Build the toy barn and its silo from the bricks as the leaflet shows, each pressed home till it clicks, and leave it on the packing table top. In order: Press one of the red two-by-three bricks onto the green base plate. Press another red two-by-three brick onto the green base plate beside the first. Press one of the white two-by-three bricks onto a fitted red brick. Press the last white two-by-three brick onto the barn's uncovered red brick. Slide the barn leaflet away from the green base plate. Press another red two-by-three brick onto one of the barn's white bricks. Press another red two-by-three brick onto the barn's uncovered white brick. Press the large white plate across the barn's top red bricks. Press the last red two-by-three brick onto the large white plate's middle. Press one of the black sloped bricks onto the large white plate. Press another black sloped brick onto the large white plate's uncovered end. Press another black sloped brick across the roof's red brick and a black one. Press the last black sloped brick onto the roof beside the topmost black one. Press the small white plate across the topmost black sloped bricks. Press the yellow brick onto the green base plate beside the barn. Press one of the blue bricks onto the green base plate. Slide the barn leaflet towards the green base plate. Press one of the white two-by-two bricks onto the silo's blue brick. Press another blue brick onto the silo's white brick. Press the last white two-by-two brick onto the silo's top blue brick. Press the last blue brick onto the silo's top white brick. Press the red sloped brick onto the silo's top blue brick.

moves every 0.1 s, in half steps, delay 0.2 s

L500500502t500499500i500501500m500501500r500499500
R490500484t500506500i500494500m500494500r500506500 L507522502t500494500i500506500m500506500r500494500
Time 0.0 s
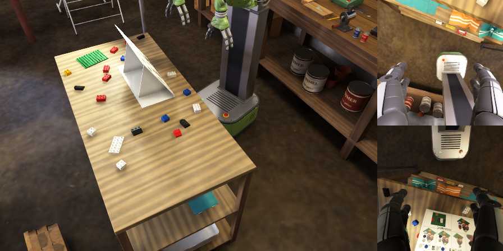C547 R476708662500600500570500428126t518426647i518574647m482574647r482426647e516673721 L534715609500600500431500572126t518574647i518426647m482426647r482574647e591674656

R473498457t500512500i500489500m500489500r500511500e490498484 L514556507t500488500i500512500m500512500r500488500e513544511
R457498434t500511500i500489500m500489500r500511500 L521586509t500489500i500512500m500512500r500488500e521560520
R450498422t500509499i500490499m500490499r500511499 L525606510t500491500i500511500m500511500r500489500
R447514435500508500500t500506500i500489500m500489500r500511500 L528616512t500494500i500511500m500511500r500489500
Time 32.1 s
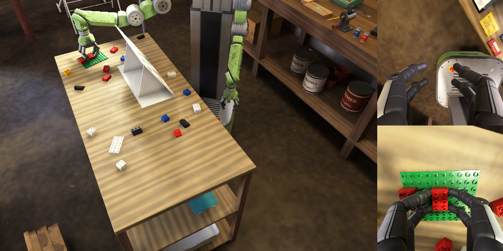C547 R340758644499600501575500566032t518476646i518524646m482524646r482476646e415702662 L558839610500600500403500525049t518533646i518467646m482467646r482533646e571729669

R541430451500504500500t500496501m500505501r500495501
R566440424500506500500
R575444410500508500500t500499501i500501501
R576444407500508498500
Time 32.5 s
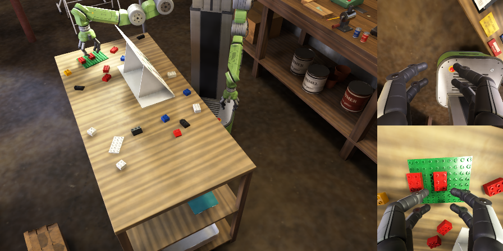C547 R348746634498600500577501564042t518471646i518529646m482530646r482470647e420700658 L559839610500600500403500525049t518533646i518467646m482467646r482533646e571729669

R576446407500508498500i500501500e535470465 Le500502500
R577446409500508498500e537454466 Le500504500
R577444409500506498500e535442467 Le500504500
R577444409500506498500e533438467 Le500504500
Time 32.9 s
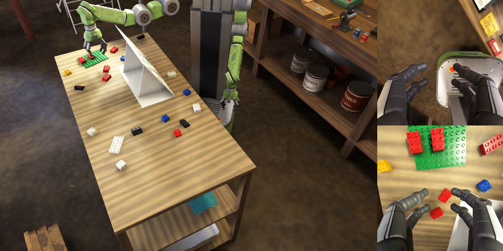C547 R364734614498600501581501559043t518470647i518530646m482530647r482470647e429694651 L559839609500600500403500525049t518533646i518467646m482467646r482533646e571730670

R577444409500508498500
R577444409500508498500
R575444412498508499500
R575446412498506499500
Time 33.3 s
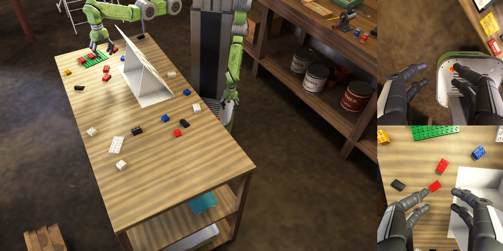C547 R381722593499600501584501554044t518470647i518530646m482530647r482470647e435683642 L559839609500600500403500525049t518533646i518467646m482467646r482533646e571730670

R575446412500506498500
R575444412500508500500
R575444412500508500500
R575444410498508499500
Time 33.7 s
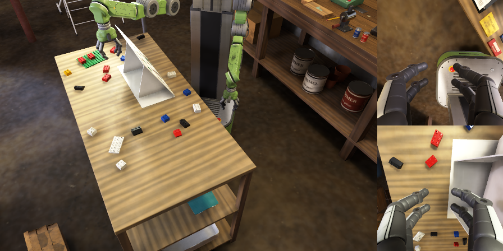C547 R397710573499600501587501549044t518470647i518530646m482530647r482470647e440674631 L559839609500600500403500525049t518533646i518467646m482467646r482533646e571730670

R575446412498508499500
R578448415498506500500
R585450419498506500500
R593456426498508499500
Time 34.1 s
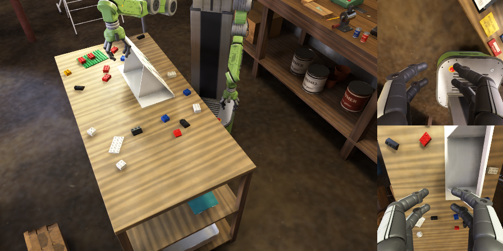C547 R413699553499600501590500544044t518470647i518530646m482530647r482470647e445663618 L559839609500600500403500525049t518533646i518467646m482467646r482533646e571730670

R607468441498508499500
R617482457498506500500
R622498470498506500500
R623514480498506499500
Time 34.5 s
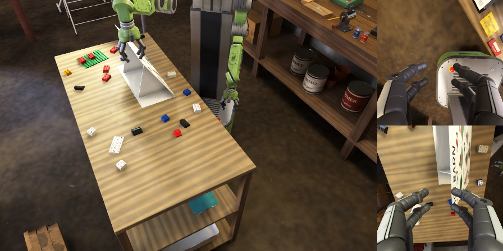C547 R436692539499600501592501539044t518470647i518530646m482530647r482470647e455657609 L559839609500600500403500525049t518533646i518467646m482467646r482533646e571730670

R613544489500506498500e552538495
R599572490500506498500e547552499
R587588487500506498500
R585590485498508499500
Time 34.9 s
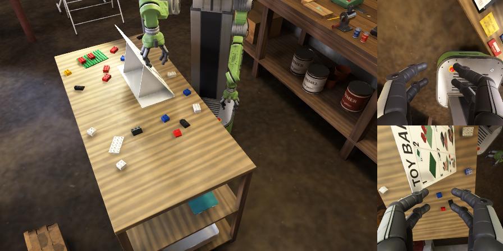C547 R463704535499600500594500534044t518470647i518530646m482530647r482470647e467664608 L559839610500600500403500525049t518533646i518467646m482467646r482533646e571731671

R583594486498508500500e540562494
R583596486500508500500
R584594483500508498500
R583594484498508499500
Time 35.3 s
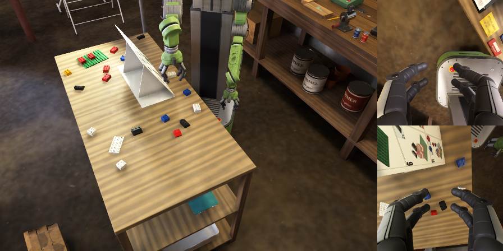C547 R480722532499600501596501529044t518470647i518530646m482530647r482470647e476678606 L559839609500600500403500525049t518533646i518467646m482467646r482533646e571731671

R581594484498506499500
R578590483498506499500
R565580486498506499500e520510491 Le497484486
R545564491498504499500
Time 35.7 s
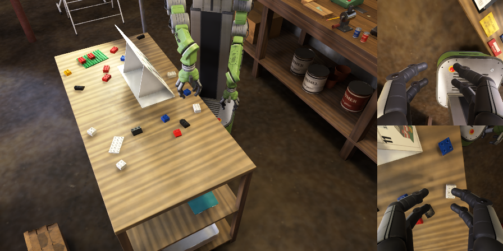C547 R500745527499600501597500524044t518470647i518530646m482530647r482470647e485685603 L559839609500600500403500525049t518533646i518467646m482467646r482533646e571731671

R522536497
R504512501498502499500
hold
hold
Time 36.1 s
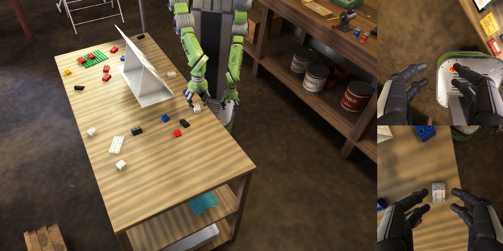C547 R505752526500600500598500522044t518470647i518530646m482530647r482470647e488685601 L559839609500600500403500525049t518533646i518467646m482467646r482533646e571729669

hold
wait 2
R497498503
R495498503
hold
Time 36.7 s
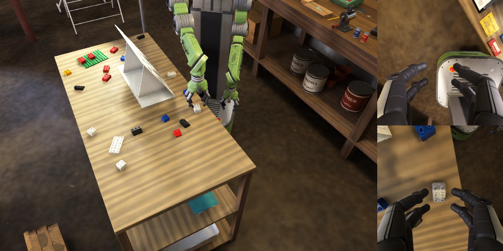C547 R504752526500600500598500522044t518470647i518530646m482530647r482470647e488685602 L559839609500600500403500525049t518533646i518467646m482467646r482533646e571729669

hold
hold
R499512502
R499528502
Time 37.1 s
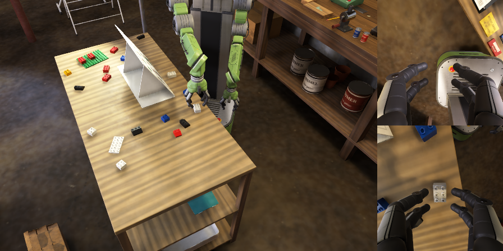C547 R504752526500600500598500522044t518470647i518530646m482530647r482470647e488685602 L559839609500600500403500525049t518533646i518467646m482467646r482533646e571729669

R499534502
R499530502
R499518502
hold
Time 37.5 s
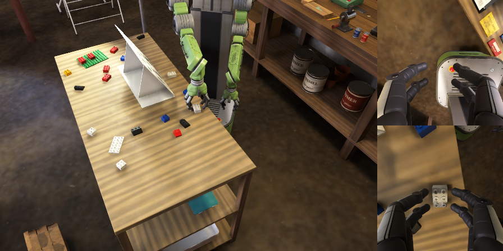C547 R504759526500600500598500522044t518470647i518530646m482530647r482470647e488685601 L559839609500600500403500525049t518533646i518467646m482467646r482533646e571729669

R499498502
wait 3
R499498502500498500500t500506500i500495500m500494500r500506500
Rt500512500i500489500m500489500r500512500
Rt500512500i500489500m500488500r500512500
